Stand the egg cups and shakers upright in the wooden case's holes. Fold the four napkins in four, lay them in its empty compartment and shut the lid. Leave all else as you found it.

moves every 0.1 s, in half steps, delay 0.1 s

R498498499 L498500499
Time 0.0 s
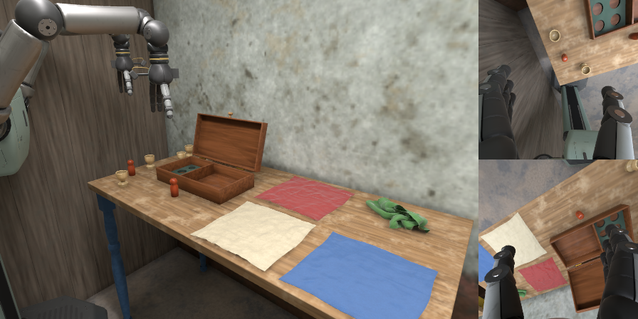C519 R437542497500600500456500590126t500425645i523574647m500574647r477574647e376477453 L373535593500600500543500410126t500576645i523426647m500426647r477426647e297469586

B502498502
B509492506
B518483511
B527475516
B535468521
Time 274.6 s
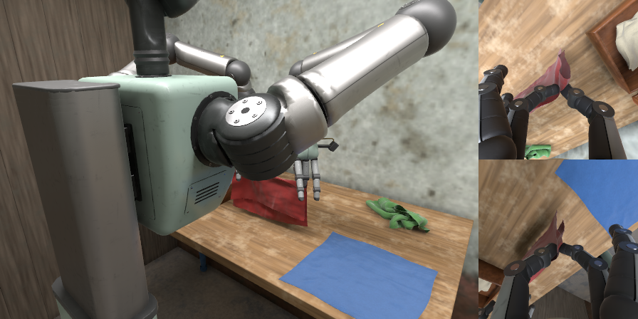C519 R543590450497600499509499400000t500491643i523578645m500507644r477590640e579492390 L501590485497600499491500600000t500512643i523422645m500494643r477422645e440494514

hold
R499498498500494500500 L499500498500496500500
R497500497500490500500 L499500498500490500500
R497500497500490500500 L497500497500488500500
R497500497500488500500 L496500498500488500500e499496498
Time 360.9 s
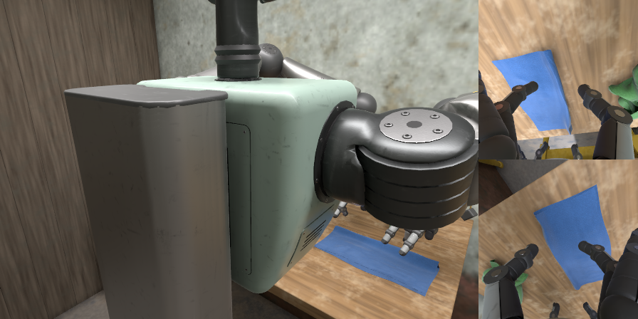C519 R610611410496600505410499456059t500461645i523601631m500538646r477602629e630511342 L585611449499600492590505543059t500539645i523398629m500462647r477398630e517506463

R464500486506530500500 L511502488496530493500
R463500487506530500500 L509500489498530494500
R464500486507530499500 L510500487498530494500
R464502486507532499500 L511500488496532495500
R463502487504532499500 L511500488496530495500
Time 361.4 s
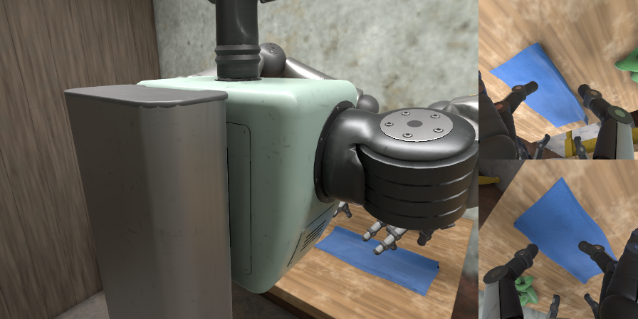C519 R601611407499599511401501484059t500461645i523601631m500538646r477602629e631513338 L588612445501599488599501516059t500539645i523398629m500462647r477398630e518506461

R465502490504530499500 L510502487496528495500
R469504495504528499500e499498511 L507506486497528497500
R475508498503526500500e496498520 L507508483499526498500
R479510503502524499500 L507508483499524498500
R478512505502524499500 L504510483497524500500
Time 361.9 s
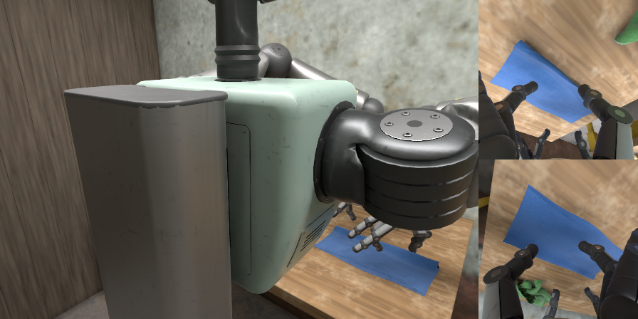C519 R593613406504599514401502511059t500461645i523601631m500538646r477602629e631514341 L591613442500599485599499490059t500539645i523398629m500462647r477398630e522506457

R478512508502524499500 L504512483497524500500
R480512507502524499500 L506512482497524500500e518518487
R478512505503524500500 L506512482498524501500e518522487
R478512505504524499500 L504512483498524501500e517520486
R478512505503524497500 L504512480497524500500e517522486
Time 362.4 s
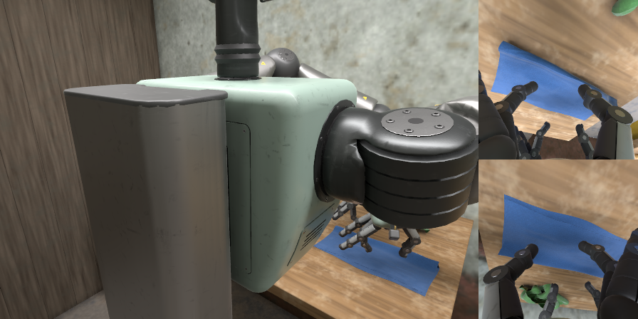C519 R588617408508599515406502533059t500461645i523601631m500538646r477602629e630515349 L593617437496599484594499467059t500539645i523398629m500462647r477398630e526509453

R480512507502524499500 L506512482497524500500e517524486
R478512508502524499500 L504512483498524501500e517528486
R480512507502524499500 L504512480498524501500e518526482
R480512507502524499500 L506512482497524500500e517522480
R480512507502524499500 L504512483497524500500e517518477
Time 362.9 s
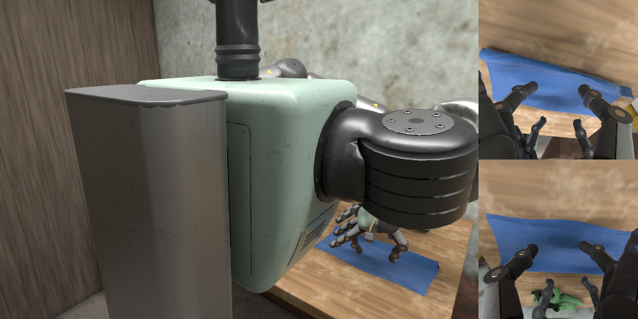C519 R583620410512598515416503554059t500461645i523601631m500538646r477602629e627517359 L595620432491598483585498447059t500539645i523398629m500462647r477398630e530516449

R480512507502524499500 L504512486498524501500e517518477
R483512504502520499500 L502510487498520501500e516520478
R489512502502516499500 L501512489499514498500
R493516501 L499516493500508500500
R493520501 L499520496
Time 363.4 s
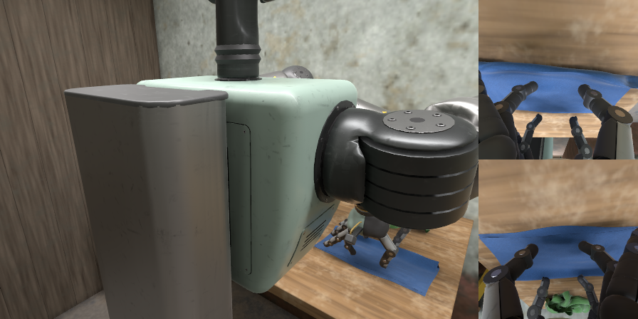C519 R580624411516598513427503569059t500461645i523601631m500538646r477602629e623520368 L596624429488598483574497432059t500539645i523398629m500462647r477398630e534520444

R494518500 L500518497
R497514500 L499514498e503520503
R497510500 L497510500e501520504
R497508500 L496508501e501516504
R499506498 L497504500
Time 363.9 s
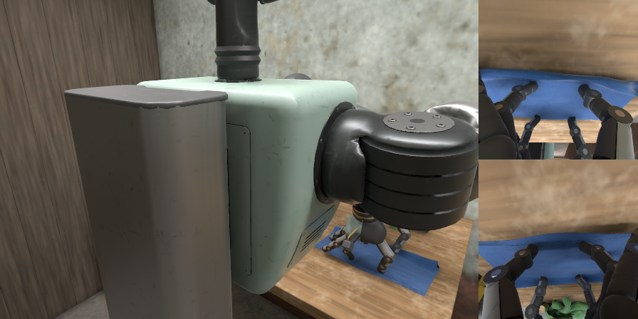C519 R579628411516598514427502568059t500461645i523601631m500537646r477602629e623523370 L596628429487598483573498432059t500539645i523398629m500463646r477398630e535525443

hold
Rm500502501
hold
Rt500502500i500502498m500499501 Lt500498500m500501501
Rt500503500i500501499m500496501r500500501 Lt500497499i500501501m500504500
R499504498499500498500t500507499i500499501m500490499r500496504 Lt500493499i500505504m500510499r500502502
Rt500509499i500495504m500486499r500494505 Lt500491499i500506505m500513499r500506505
